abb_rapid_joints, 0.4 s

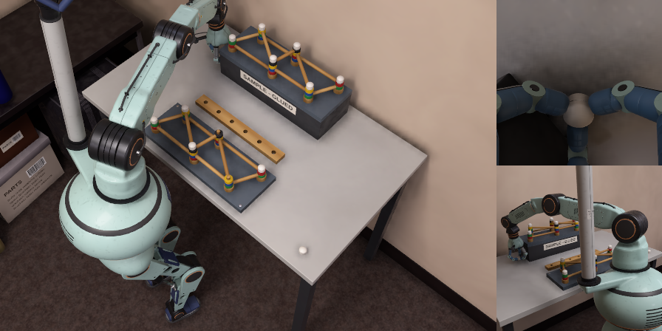R joints -38 71 41 -11 66 -3, 535 405 14, 3 -10 -99, 70 71 -5, 18, tips 0 -18 131, 15 9 132, -15 7 131. Torso joints 288. Base. Camera -190 -947 1576, 29 47 -83, 84 -53 -1
MoveAbsJ [-37.8,70.7,40.7,-10.8,65.7,-3.0], vmax, fine, tool0;
g_MoveTo 18.3;
Set_thumb [0.0,-17.8,130.8];
Set_index [14.7,8.6,131.8];
Set_middle [-15.1,7.1,131.3];
Set_torso [288.1];
Set_base [0.0,0.0,0.0];

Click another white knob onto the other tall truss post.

MoveAbsJ [-38.4,62.3,45.2,-10.5,69.4,-3.2], vmax, fine, tool0;
g_MoveTo 3.5;
Set_thumb [0.0,-7.7,123.9];
Set_index [-1.4,-1.4,117.8];
Set_middle [2.8,-0.9,118.3];
Set_base [0.0,-0.1,0.0];
